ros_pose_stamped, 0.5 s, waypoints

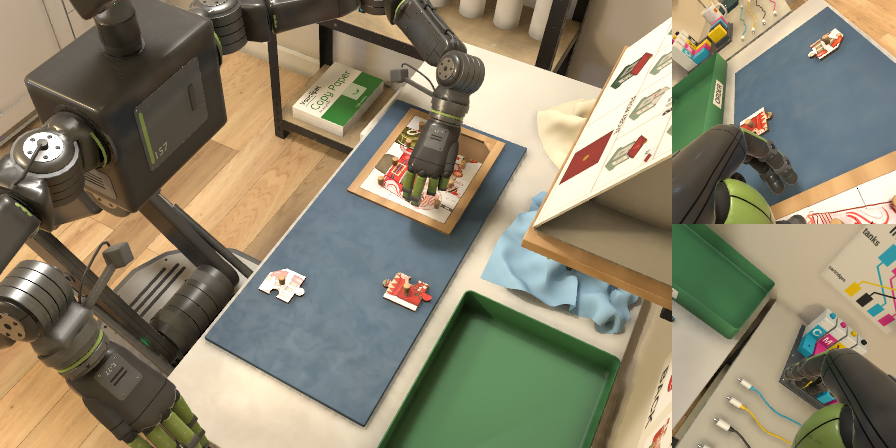R 441 -449 227, 0 0 -100, 100 0 0, 96, tips 15 -12 123, 21 106 124, 4 106 125, -13 107 122, -28 104 102. L 490 176 67, -3 -3 -100, -14 99 -2, 26, tips 15 -26 124, 24 -68 126, 6 -67 125, -10 -41 66, -22 -39 59. Base. Camera 792 -642 1010, -32 55 -77, 86 50 0
right_pose: {position: {x: 0.4413, y: -0.4487, z: 0.2266}, orientation: {x: -0.707, y: -0.707, z: 0.001, w: 0.001}}
right_gripper: {position: 0.0960}
right_thumb: {thumb_x: 0.0150, thumb_y: -0.0120, thumb_z: 0.1231}
right_index: {index_x: 0.0211, index_y: 0.1056, index_z: 0.1242}
right_middle: {middle_x: 0.0040, middle_y: 0.1062, middle_z: 0.1253}
right_ring: {ring_x: -0.0125, ring_y: 0.1067, ring_z: 0.1216}
right_little: {little_x: -0.0281, little_y: 0.1044, little_z: 0.1022}
left_pose: {position: {x: 0.4904, y: 0.1765, z: 0.0673}, orientation: {x: 0.068, y: -0.997, z: 0.013, w: 0.016}}
left_gripper: {position: 0.0262}
left_thumb: {thumb_x: 0.0147, thumb_y: -0.0262, thumb_z: 0.1244}
left_index: {index_x: 0.0237, index_y: -0.0676, index_z: 0.1256}
left_middle: {middle_x: 0.0062, middle_y: -0.0671, middle_z: 0.1248}
left_ring: {ring_x: -0.0099, ring_y: -0.0407, ring_z: 0.0658}
left_little: {little_x: -0.0217, little_y: -0.0395, little_z: 0.0592}
base: {forward: 0.0000, left: 0.0000, turn_left: 0.000}

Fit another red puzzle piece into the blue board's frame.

right_pose: {position: {x: 0.4414, y: -0.4495, z: 0.2263}, orientation: {x: -0.707, y: -0.707, z: 0.000, w: 0.001}}
left_pose: {position: {x: 0.5532, y: 0.0258, z: 0.0562}, orientation: {x: -0.124, y: -0.992, z: 0.004, w: 0.002}}
left_thumb: {thumb_x: 0.0148, thumb_y: -0.0261, thumb_z: 0.1244}
left_index: {index_x: 0.0237, index_y: -0.0681, index_z: 0.1257}
left_middle: {middle_x: 0.0062, middle_y: -0.0672, middle_z: 0.1248}
left_ring: {ring_x: -0.0099, ring_y: -0.0407, ring_z: 0.0659}
left_little: {little_x: -0.0215, little_y: -0.0395, little_z: 0.0592}
base: {forward: 0.0000, left: -0.0001, turn_left: 0.000}
